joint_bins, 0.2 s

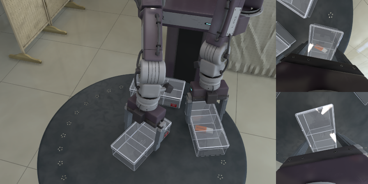R joints -15 74 49 -8 50 44, 593 -70 762, 14 -7 -99, 41 91 0, 110. L joints -13 51 106 -19 16 51, 464 118 763, 15 6 -99, -34 94 0, 100. Torso joints 621. Camera 1084 59 1511, -66 -19 -73, -27 96 -1

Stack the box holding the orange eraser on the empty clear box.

128 119 134 128 131 128 254 128 122 131 132 130 120 222 128
